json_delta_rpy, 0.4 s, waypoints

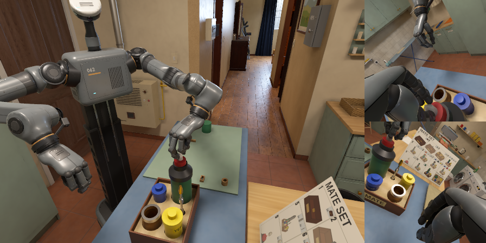R 577 -319 244, 1 0 -100, 94 34 1, 5, tips 16 36 124, 24 58 125, 6 58 125, -13 40 66. L 684 -24 260, 0 -14 -99, 0 99 -14, 15, tips 16 -29 124, 24 -56 125, 6 -64 125, -13 -40 67. Base. Camera 1105 -381 663, -66 59 -46, 68 73 -4

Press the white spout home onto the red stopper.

{"right": {"position": {"x": 0.0, "y": 0.0, "z": -0.1}, "thumb": {"thumb_x": 0.0, "thumb_y": -0.3, "thumb_z": 0.1}, "index": {"index_x": 0.4, "index_y": 0.0, "index_z": 0.0}, "middle": {"middle_x": 0.0, "middle_y": -0.1, "middle_z": 0.2}, "ring": {"ring_x": -0.2, "ring_y": 0.4, "ring_z": 0.1}}, "left": {"position": {"x": 0.2, "y": 0.5, "z": -3.7}, "grip": 0.00, "thumb": {"thumb_x": 2.1, "thumb_y": -20.6, "thumb_z": -6.2}, "index": {"index_x": -1.2, "index_y": 10.0, "index_z": -4.0}, "middle": {"middle_x": 0.0, "middle_y": 9.6, "middle_z": -3.2}, "ring": {"ring_x": 0.0, "ring_y": 0.0, "ring_z": -3.0}}}
